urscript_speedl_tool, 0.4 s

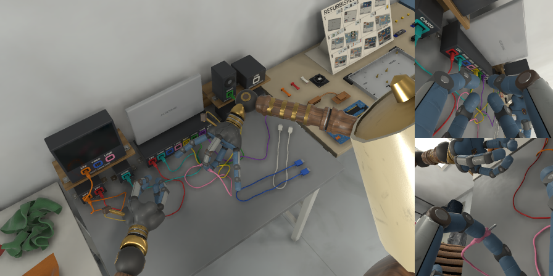R -56 1035 649, -53 36 -77, 18 93 31, 4, tips 0 -11 162, 116 0 177, 0 12 162, -127 0 172. L -235 1030 596, 9 20 98, -38 -90 22, 25, tips 0 22 179, 22 0 179, 0 -22 179, -22 0 179. Base. Camera 1184, -4 80 60, 100 5 0

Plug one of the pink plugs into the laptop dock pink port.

speedl(in_tool([0.007, 0.021, -0.081, 0.59, 0.84, 0.18]), a=5) # right
rq_move(255) # right
set_thumb([0.000, 0.000, 0.000]) # right
set_index([0.000, 0.000, 0.000]) # right
set_middle([0.000, 0.000, 0.000]) # right
set_ring([0.000, 0.000, 0.000]) # right
speedl(in_tool([-0.207, -0.063, 0.119, -0.18, -0.30, -0.56]), a=5) # left
rq_move(222) # left
set_thumb([0.000, 0.000, 0.000]) # left
set_index([0.000, 0.000, 0.000]) # left
set_middle([0.000, 0.000, 0.000]) # left
set_ring([0.000, 0.000, 0.000]) # left
set_base([0.000, 0.000, 0.000])
